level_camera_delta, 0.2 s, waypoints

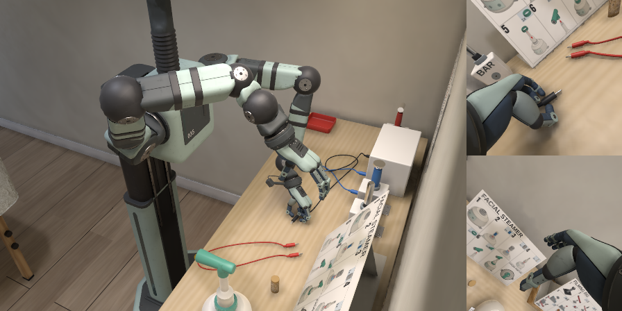R 128 622 697, 0 100 0, 88 0 -47, 81, tips 13 -10 103, 18 89 104, 3 90 105, -11 90 102. L 173 1076 1018, -20 95 -25, -77 1 64, 13, tips 14 -22 90, 14 -57 92, 5 -37 62, -8 -34 56. Base. Camera 1073, -2 61 79, 100 4 0

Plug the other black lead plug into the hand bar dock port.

R501500500 L500500500501501500497t501497500i501503500m501501500r500500500 B500500499
